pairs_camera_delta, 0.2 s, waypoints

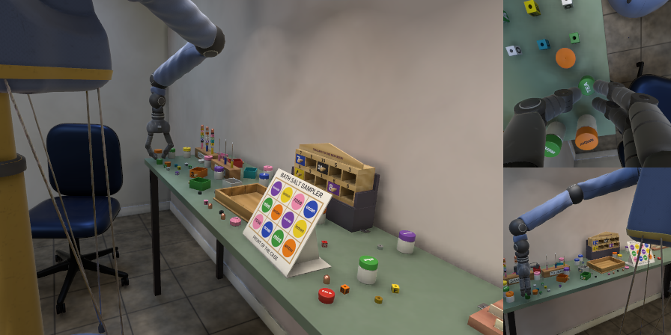R -455 -63 1707, -4 97 26, -97 3 -26, 17, tips 0 -20 177, 15 19 178, -15 19 178. Base. Camera 442, 4 -97 -26

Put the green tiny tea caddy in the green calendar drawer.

position x=+0 y=+5 z=+1 grip=+1 thumb thumb_x=+0 thumb_y=+0 thumb_z=-1 index index_x=+0 index_y=+0 index_z=+0 middle middle_x=+0 middle_y=+0 middle_z=+0 | base forward=+0 left=+0 turn_left=+0.0
